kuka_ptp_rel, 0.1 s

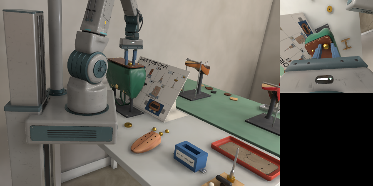R joints -48 12 16 118 -4 49 -36, 253 360 289, 1 1 -100, -98 -21 -1, 30. Torso joints 555. Base. Camera 104 -886 555, 16 93 -32, 99 -14 9

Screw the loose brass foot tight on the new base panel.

PTP_REL {A1 1.73, A2 -0.17, A3 2.02, A4 0.42, A5 -0.80, A6 -0.54, A7 -12.02}
